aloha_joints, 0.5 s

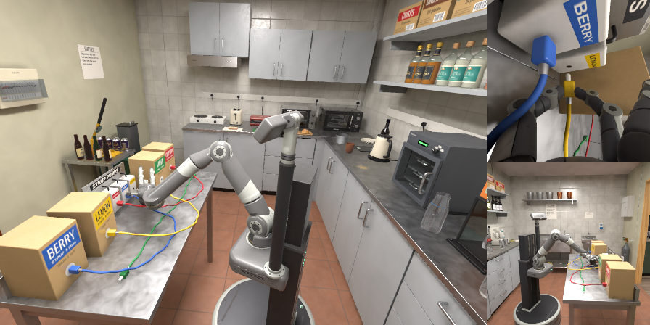R joints 8 33 36 106 -136 77 124, 782 50 64, 83 -49 -28, 7 -40 91, 14, tips 0 -19 174, 30 126 156, 0 18 177, -30 127 155. Torso joints 535. Base. Camera -214 890 736, 37 -85 -37, -91 -41 4
[0.143, 0.567, 0.634, 1.849, -2.368, 1.337, 2.166, 0.09, 0.000, -0.019, 0.174, 0.030, 0.126, 0.156, 0.000, 0.018, 0.177, -0.030, 0.127, 0.155, 0.535, 0.000, 0.000, 0.000]

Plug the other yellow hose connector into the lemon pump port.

[0.128, 0.591, 0.627, 1.800, -2.357, 1.339, 2.137, 0.00, 0.000, 0.014, 0.155, 0.030, 0.126, 0.156, 0.000, -0.032, 0.143, -0.030, 0.126, 0.156, 0.535, 0.000, 0.000, 0.000]
